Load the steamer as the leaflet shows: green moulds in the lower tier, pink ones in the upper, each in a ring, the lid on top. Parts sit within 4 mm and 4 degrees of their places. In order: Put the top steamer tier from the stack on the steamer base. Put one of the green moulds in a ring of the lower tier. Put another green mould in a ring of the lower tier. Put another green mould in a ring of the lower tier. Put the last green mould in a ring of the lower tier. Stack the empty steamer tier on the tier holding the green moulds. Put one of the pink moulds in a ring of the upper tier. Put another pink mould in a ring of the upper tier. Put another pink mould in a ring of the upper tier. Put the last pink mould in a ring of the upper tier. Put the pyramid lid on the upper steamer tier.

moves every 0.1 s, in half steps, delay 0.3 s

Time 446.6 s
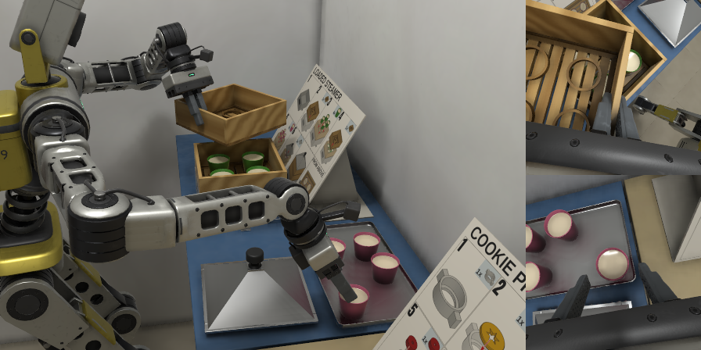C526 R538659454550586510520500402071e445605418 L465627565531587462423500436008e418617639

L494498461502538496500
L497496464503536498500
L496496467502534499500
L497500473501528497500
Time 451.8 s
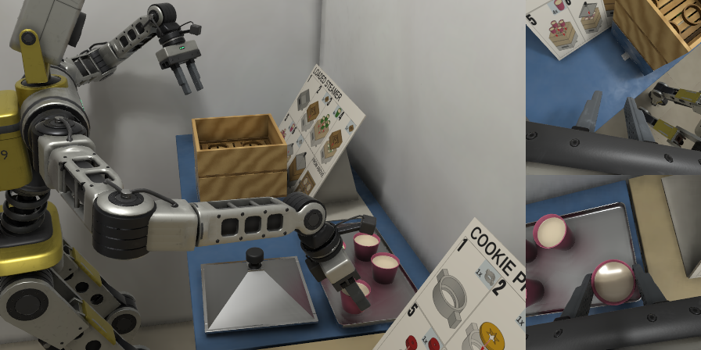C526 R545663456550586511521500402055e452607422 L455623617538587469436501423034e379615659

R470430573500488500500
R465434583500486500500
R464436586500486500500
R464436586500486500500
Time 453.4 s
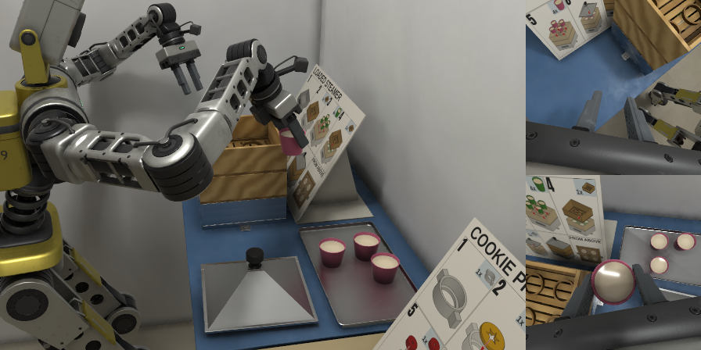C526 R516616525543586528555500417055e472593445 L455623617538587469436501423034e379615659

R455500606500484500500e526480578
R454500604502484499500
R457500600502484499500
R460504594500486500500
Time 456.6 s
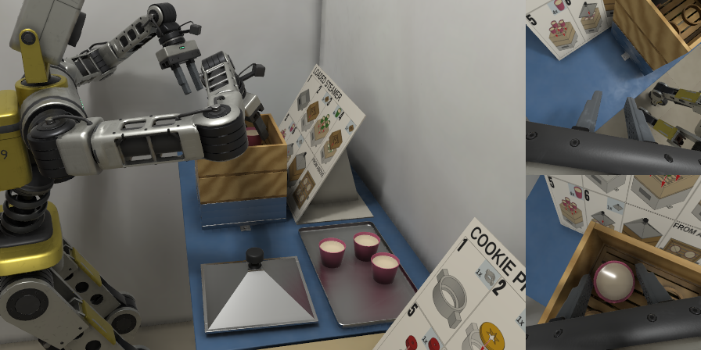C526 R496632570534586538573501432063e483593478 L455623617538587469436501423034e379615659

R538462424498508501500
R544474411498510501500
R547482405498512501500
R548490404500512500500
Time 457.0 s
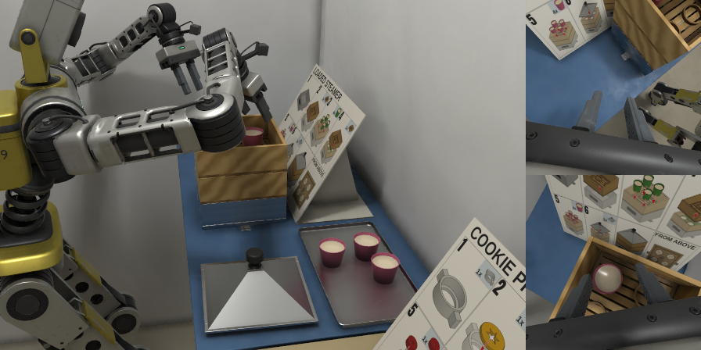C526 R500619562535586537571501430063e481589470 L455623617538587469436501423034e379615659

R547506405499512498500
R545524406497512499500
R544540411498510501500
R541554418498510501503e470524441
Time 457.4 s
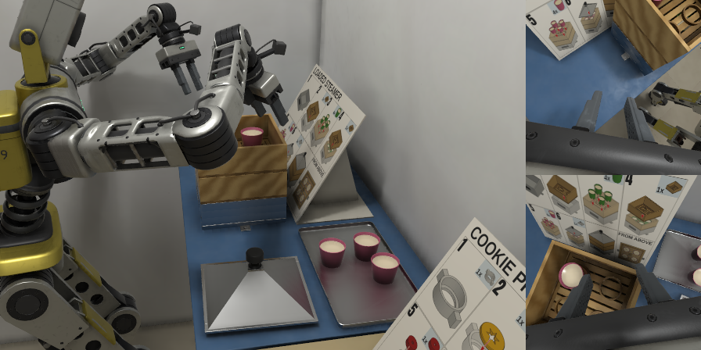C526 R510615542538586534565501424063e477591454 L455623617538587469436501423034e379615659

R538566424500510500500
R535572428500508500506
R534576429498508501500
R534574429498508501500
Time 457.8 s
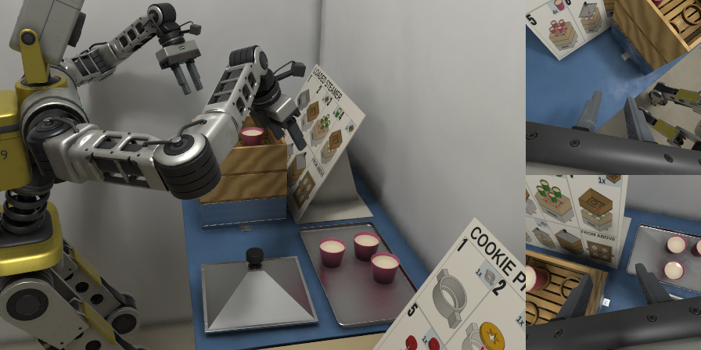C526 R519627522541586530558500419066e470597441 L455623617538587469436501423034e379616659

R533574432500508500500
R533574432500508500500
R531572433499508498500
R528564440499508498500
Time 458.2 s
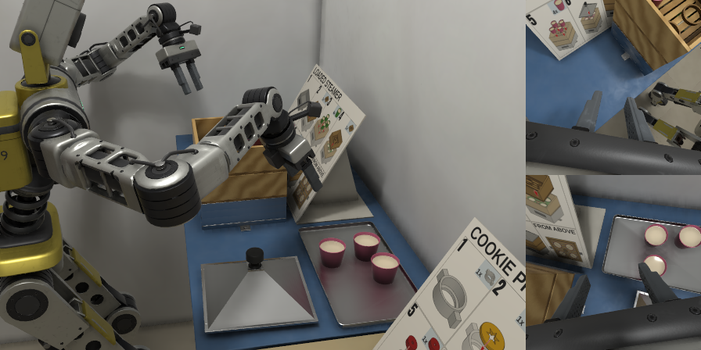C526 R526641509542587527554500416071e464603432 L455623617538587469436501423034e379616659

R522548453500506500500
R516534469
R508516486
hold
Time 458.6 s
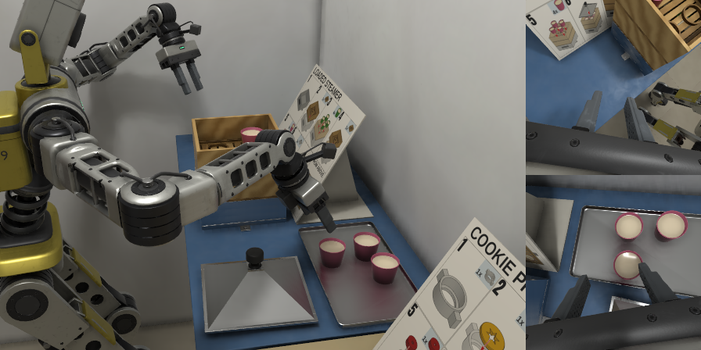C526 R532655495544587525550500413071e459607428 L455623617538587469436501423034e379616659

hold
hold
R500500500
R501502502
R507516503500502500500
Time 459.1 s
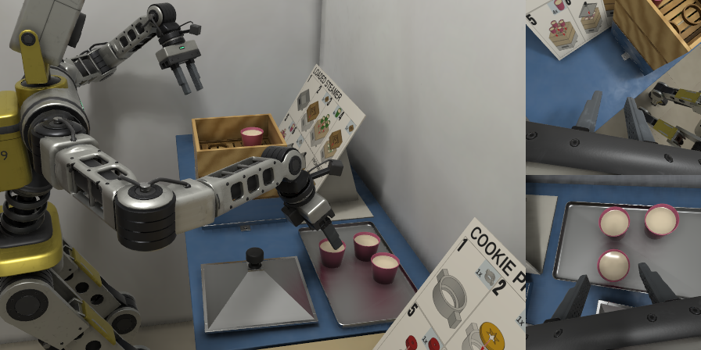C526 R533658492544587524549500413071e459607428 L455623617538587469436501423034e379616659

R514532508
R519544512e518504517
R520546513
R518538510
R514530508
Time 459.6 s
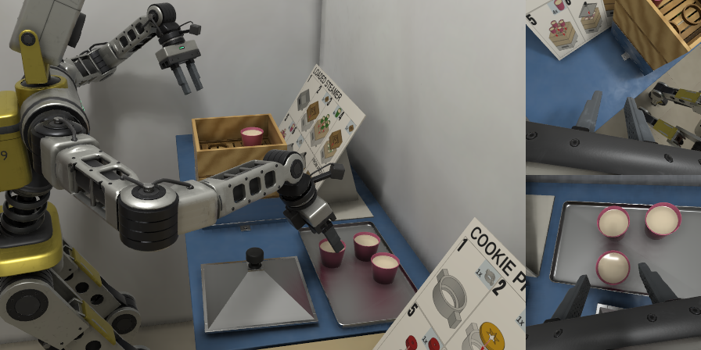C526 R536664494544587524548500412071e461608430 L455623617538587469436501423034e379615659

R508514505
hold
hold
R500500500500500500482
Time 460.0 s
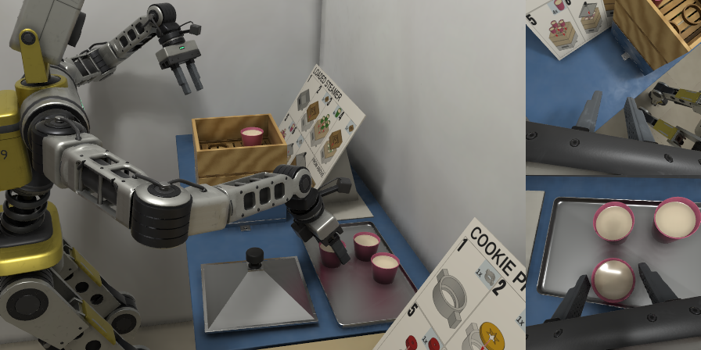C526 R539670495544587524548500412071e464610433 L455623617538587469436501423034e379615659

hold
hold
R500500500500500500497
hold
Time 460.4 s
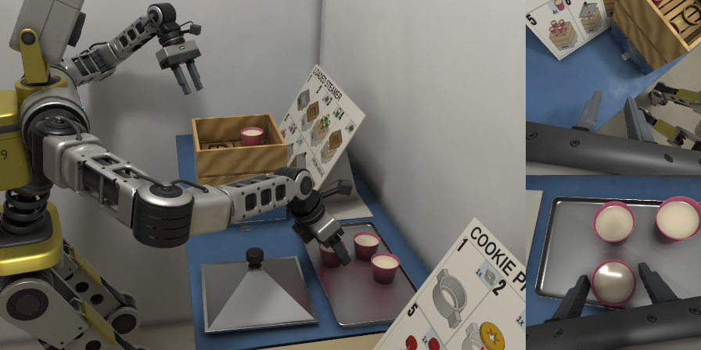C526 R539670495544587524548500412055e464610433 L455623617538587469436501423034e379615659

hold
R500480500
R500460500
R498436504
R492426505
R475420516
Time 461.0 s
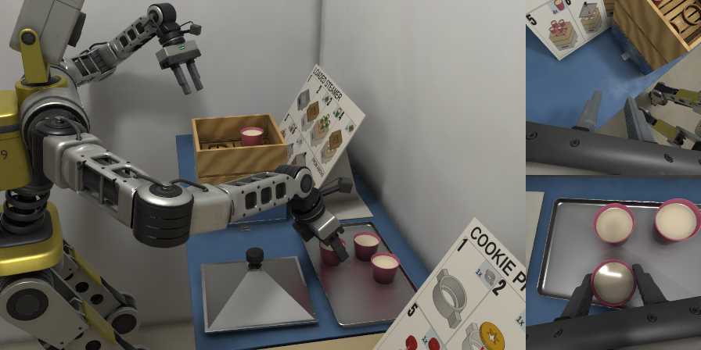C526 R539666495544587524548500412055e464609432 L455623617538587469436501423034e379615659

R455420530
R441422542
R432424545498498501500
R430426546
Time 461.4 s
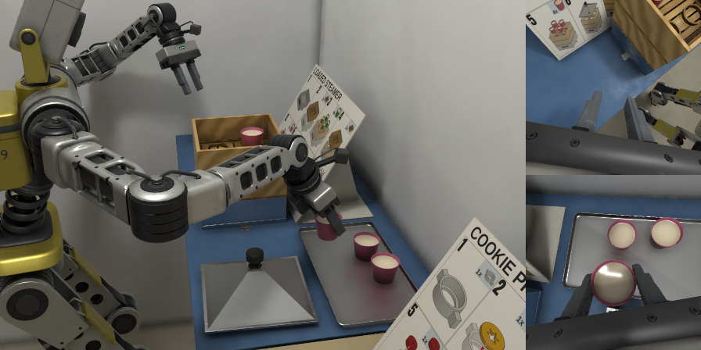C526 R534650499544587524548500412055e463605431 L455623617538587469436501423034e379615659

R429426549e509472511
R428428550501498502500
R428428550
R429434556500498500500
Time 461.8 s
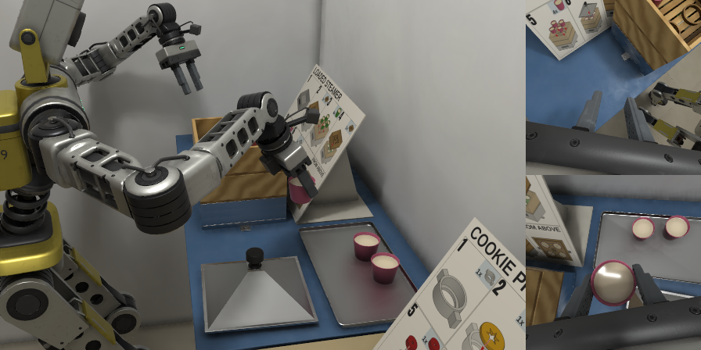C526 R519634509544587524549499413055e464601432 L455623617538587469436501423034e379615659

R430440565500498500500
R431452574
R432462580500498500500
R435476588500496500500e534458580
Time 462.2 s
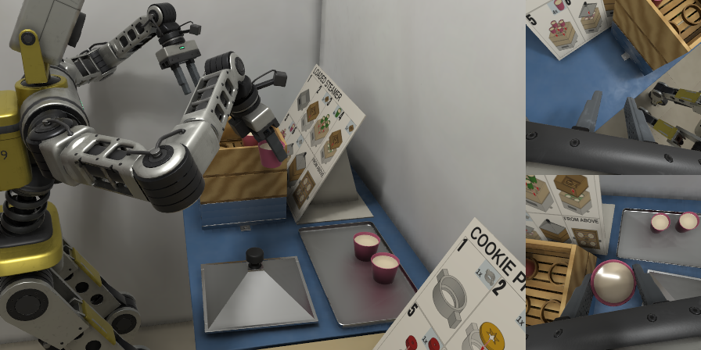C526 R502619523543587525550500414055e469594440 L455623617538587469436501423034e379615659

R441488594
R445498596
R447504599500498500500
R448506598
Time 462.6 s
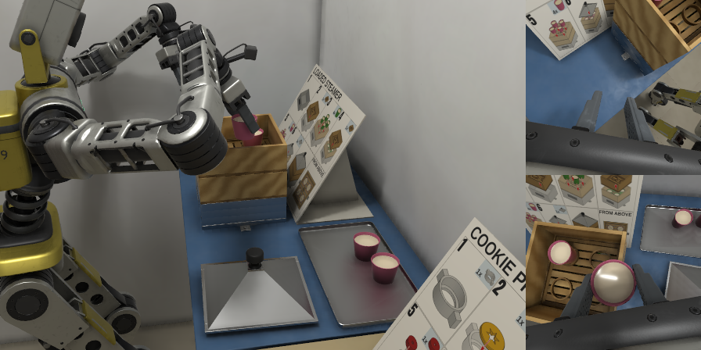C526 R490614539543587525552499414055e476586457 L455623617538587469436501423034e379615659

R451510592503496501500
R463524573
R474540549e501504554
R485552526500500500500
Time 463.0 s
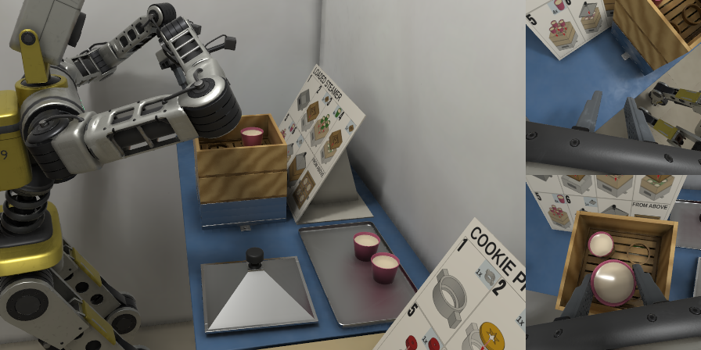C526 R478616562542587526553500415055e480581479 L455623617538587469436501423034e379615659

R494558509
R498554501
R502542499
R502522499
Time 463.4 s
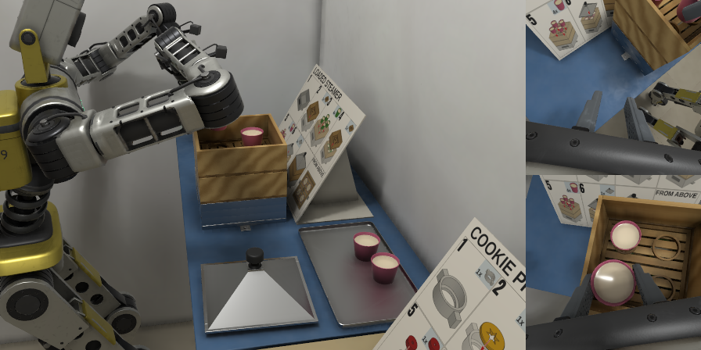C526 R475626567542587526553500415055e481584487 L455623617538587469436501423034e379615659

hold
hold
hold
hold
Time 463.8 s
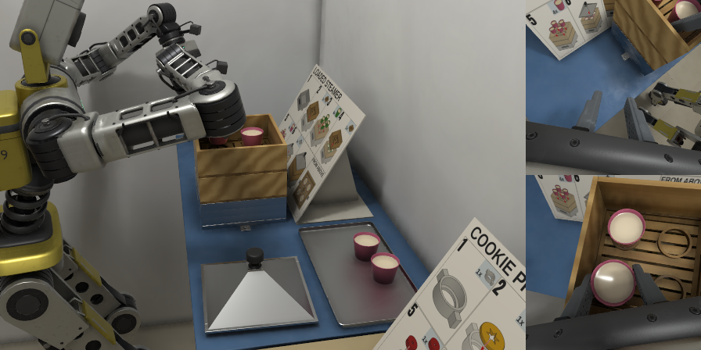C526 R476632567542587526553500415055e482587487 L455623617538587469436501423034e379615659

R497512499
R496524498
R496530498
R499526498
hold
R500504500500500500507
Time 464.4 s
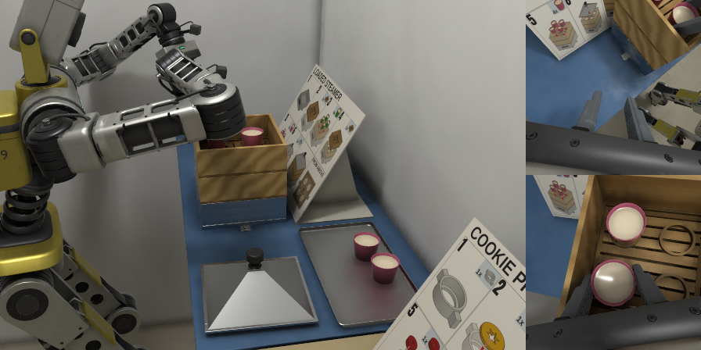C526 R475636567542587526553500415055e482589487 L455623617538587469436501423034e379615659

hold
hold
hold
hold
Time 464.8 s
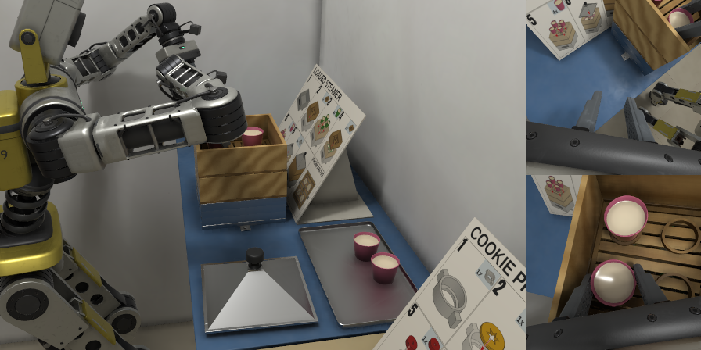C526 R475638566542587526553500415062e482590487 L455623617538587469436501423034e379615659

hold
R500482500
R500460500
R503438498
R510432496
R531442485500504500500
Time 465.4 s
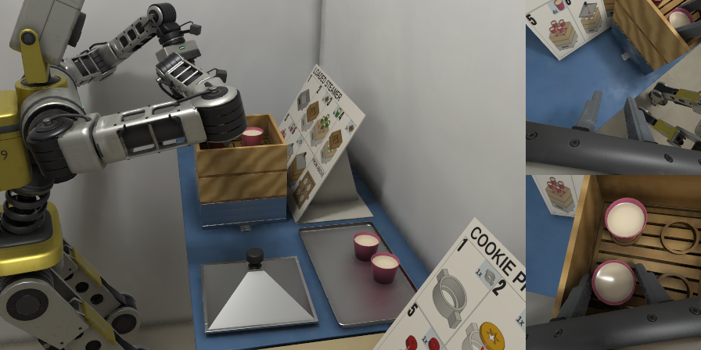C526 R475634566542587526553500415062e482588486 L455623617538587469436501423034e379615659

R554458473500506500500
R578476458501508497500
R591488453501510497500e498504440
R596494449500510500500
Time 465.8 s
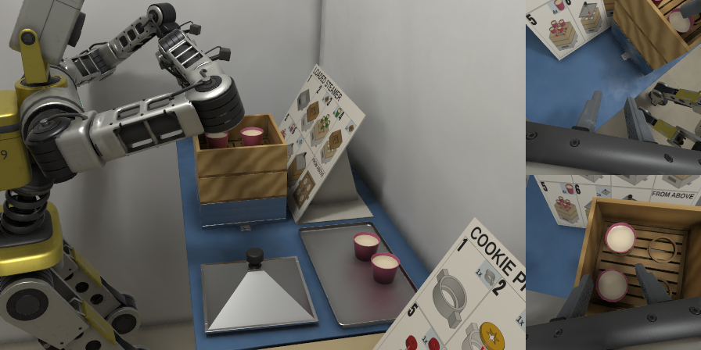C526 R481622563542587525551500414062e481584482 L455623617538587469436501423034e379615659

R596494449500510500500
R594500446501510497500
R593508444501510497500
R589518439501510497500
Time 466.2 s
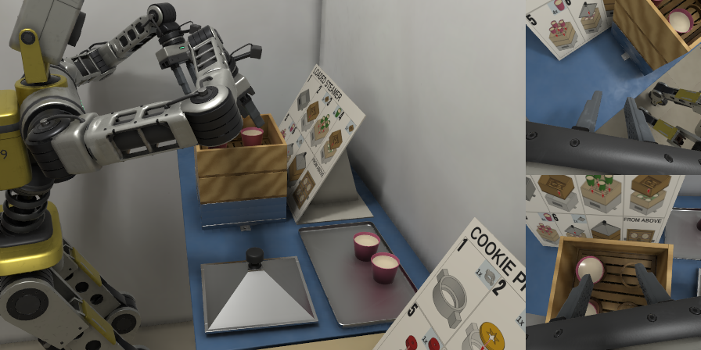C526 R501619553545587523545500411062e480586470 L455623617538587469436501423034e379615659

R585528435501512497500
R576538433500512500500
R569544433500510500504
R561554431501508497500
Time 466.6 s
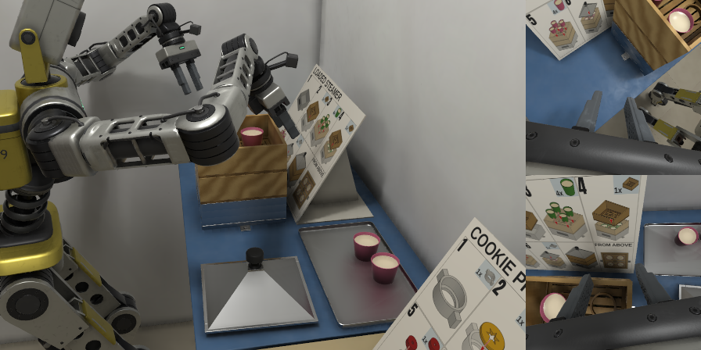C526 R520623540548586519538500408062e479591460 L455623617538587469436501423034e379615659

R555562430501508497505
R551564430500508500500e483526458
R548566430500508500500e482522464 Le502504499
R548566430501508497500e485524469
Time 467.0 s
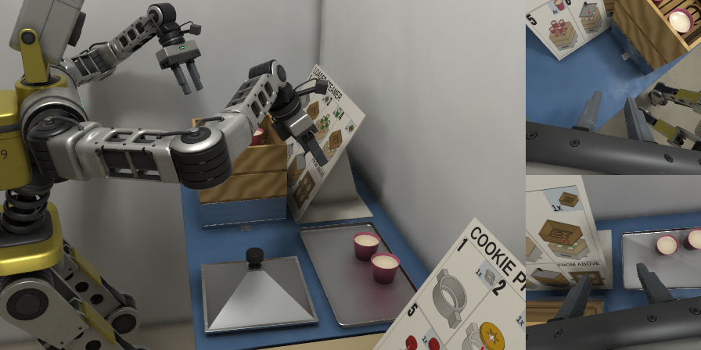C526 R533634525549585516532500405071e476598451 L455623617538587469436501423034e379615659

R548568430501508497500e487528475
R547562435502508499500e489524479
R540558440500508500500e492520486
R532542454
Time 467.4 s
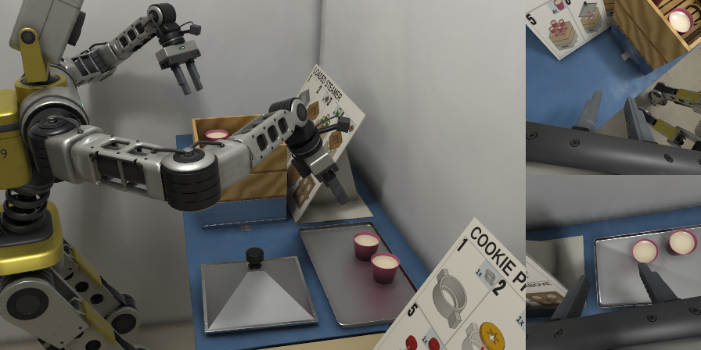C526 R544648510551585514526500404071e473603444 L455623617538587469436501423034e379615659

R522530467499504498500
R511514484
R502504496
hold
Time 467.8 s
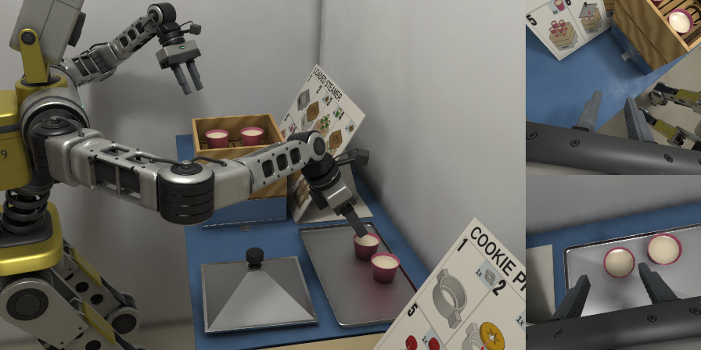C526 R551659499552585511522500402071e472606442 L455623617538587469436501423034e380616659

hold
hold
R508514502
R518530503501500502500
R525544506
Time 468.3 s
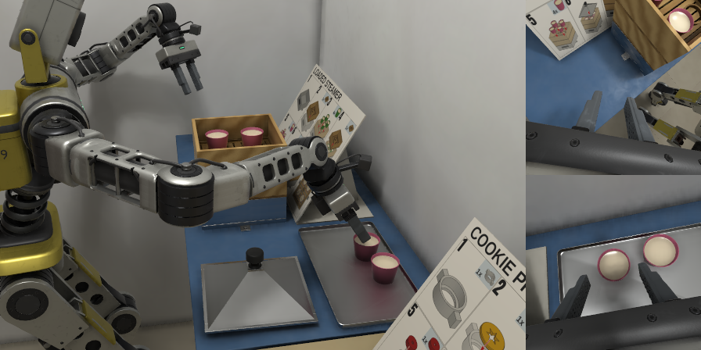C526 R551659499552585511522500402071e472606442 L455623617538587469436501423034e379616659

R528544506
R523538507
R517528504
R507514500
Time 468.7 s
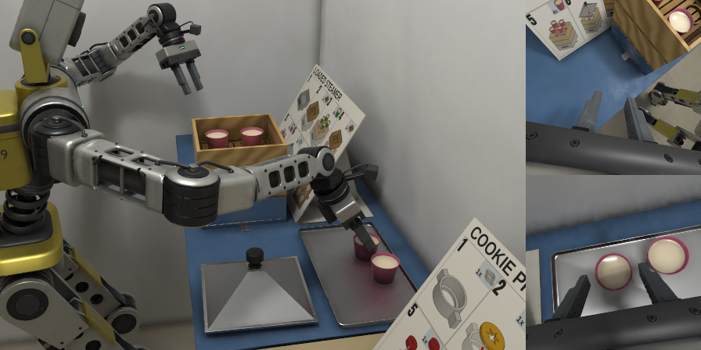C526 R556666500551585512522500402071e474609447 L455623617538587469436501423034e379616659

hold
hold
R500500500500500500482
hold
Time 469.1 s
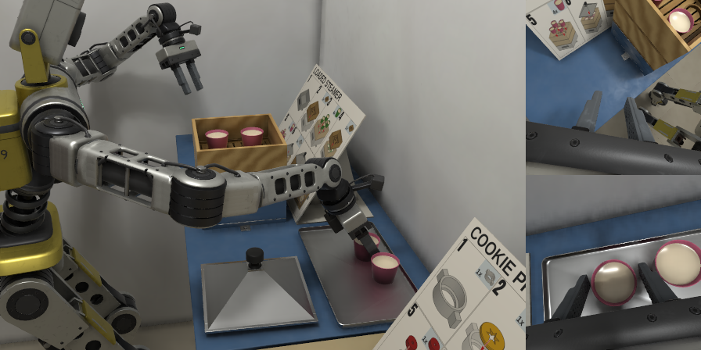C526 R558670501551585512522500402071e475611449 L455623617538587469436501423034e379616659

hold
R500500500500500500497
hold
hold
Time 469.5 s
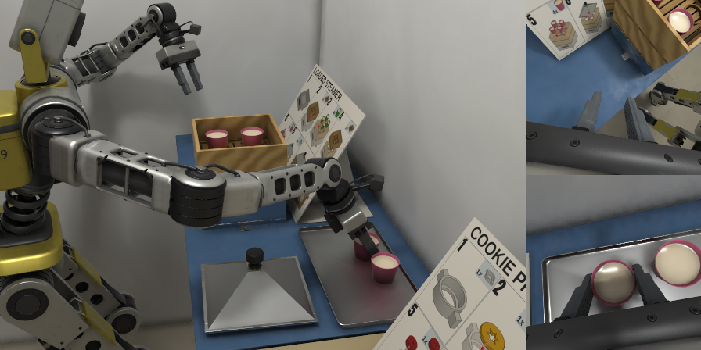C526 R558670501551585512522500402055e475611449 L455623617538587469436501423034e379616659

R500482500
R500462500
R499442503
R493432504
R475426513
R456426520500502500500
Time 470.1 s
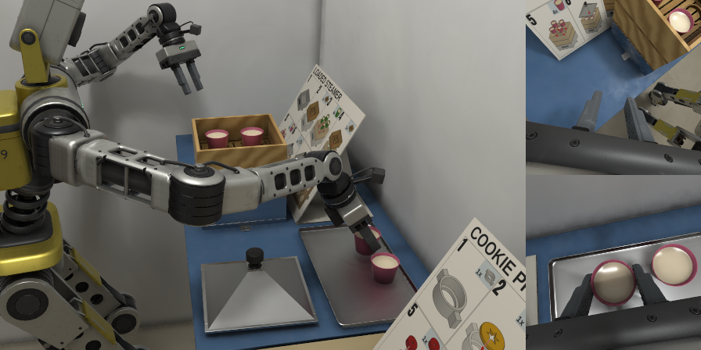C526 R558662501551585512522500402055e475609448 L455623617538587469436501423034e380616659

R438432529e489468483
R428436536
R424438536500502500500
R423438539
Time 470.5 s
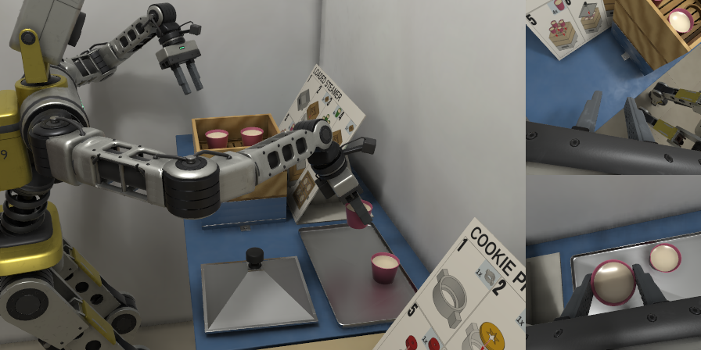C526 R549648505552585511521500402055e473603445 L455623617538587469436501423034e380616659

R423438539
R423438539
R423438539501502502500
R422438542
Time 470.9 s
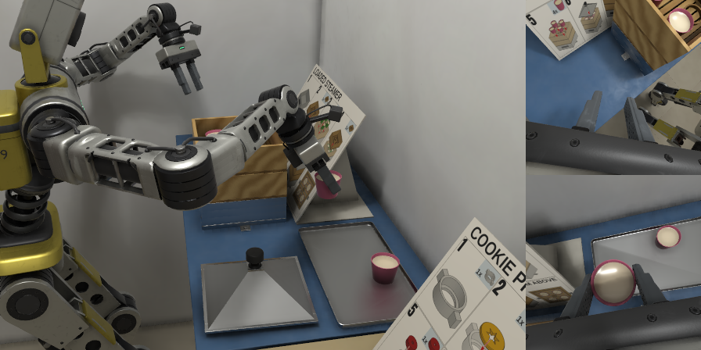C526 R531633514552585511520500402055e472598443 L455623617538587469436501423034e380616659

R424442548500502500500
R426448556e515460547
R435462569498502501500e520458563
R443476583e524464579
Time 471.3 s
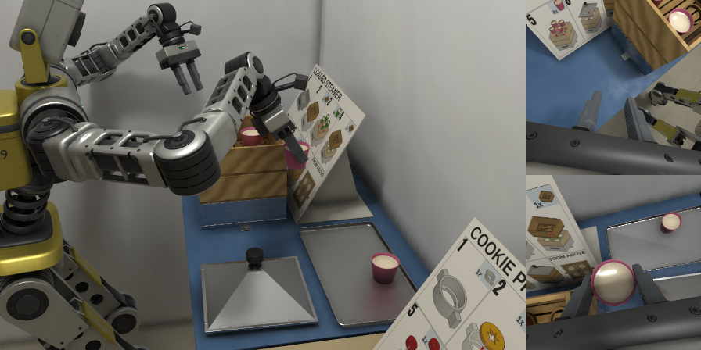C526 R517622522552585511519500402055e474592447 L455623617538587469436501423034e380616659

R455492590501502502500e523474585
R463502584
R474520564
R484538543
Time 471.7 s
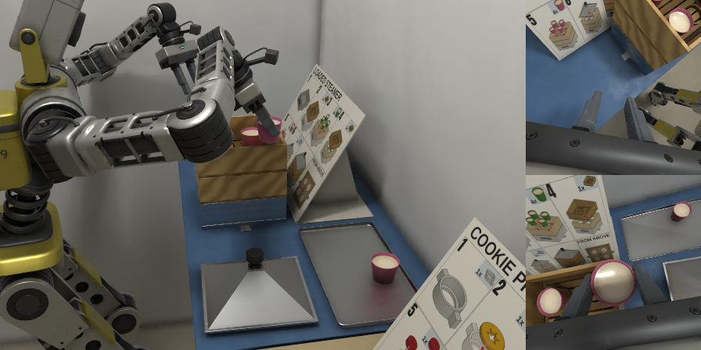C526 R504616541552585509517500402055e478585463 L455623617538587469436501423034e380616659

R494552520500500500500
R497556507
R498550501
R500538500
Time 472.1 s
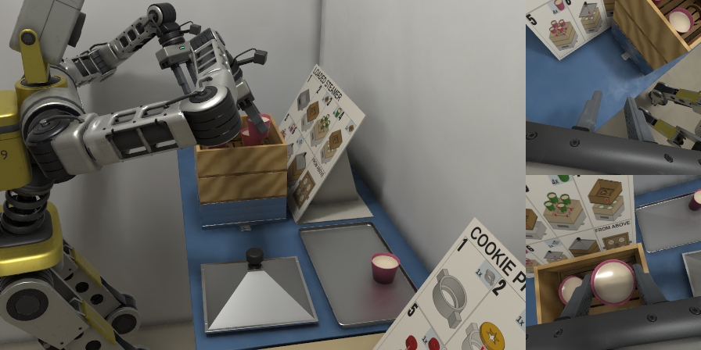C526 R501625548552585509517500401055e481586472 L455623617538587469436501423034e380616659

R500520500
R500506500
hold
hold
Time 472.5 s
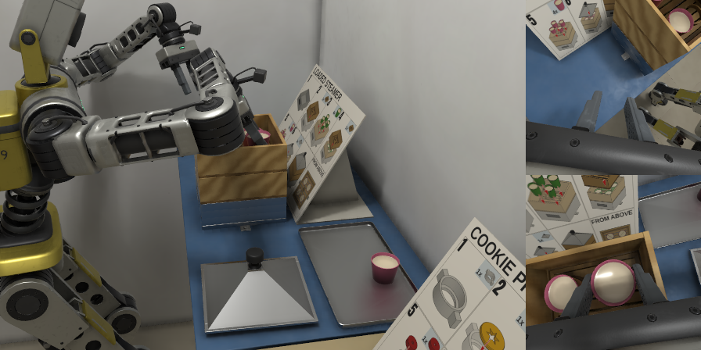C526 R501632549552585509517500401055e482590472 L455623617538587469436501423034e380616659

R499512498
R498524497
R498528497
R499524498
R500514500
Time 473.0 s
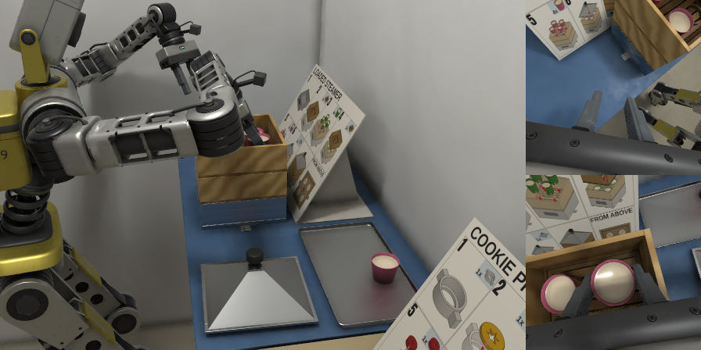C526 R501634548552585509517500401055e482591472 L455623617538587469436501423034e380616659

R500506500500500500507
hold
hold
hold
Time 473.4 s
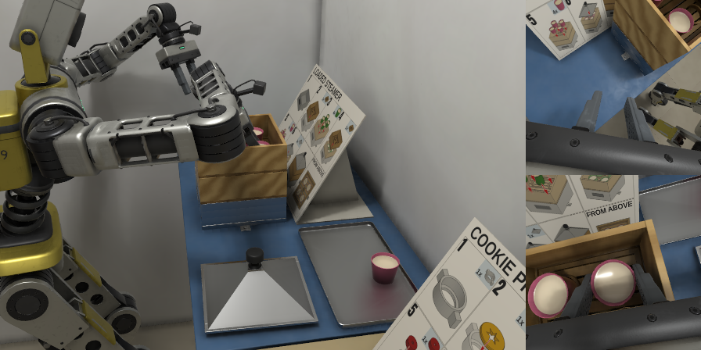C526 R500637548552585509517500401059e482593472 L455623617538587469436501423034e380616659

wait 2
R500480500
R500460500
R503440498
R510432496
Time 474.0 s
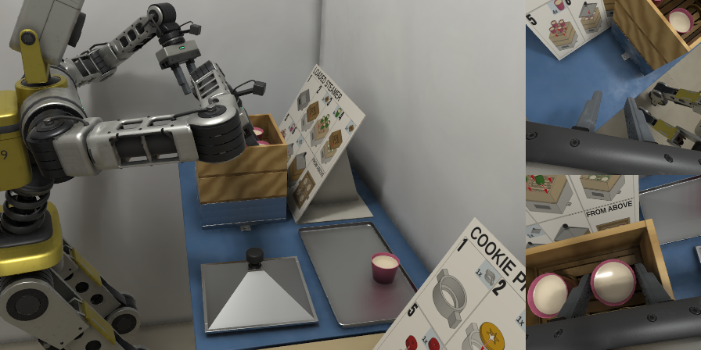C526 R500636548552585509517500401062e482592472 L455623617538587469436501423034e380616659

R529444486e492472486
R552462477
R576482464
R588498456
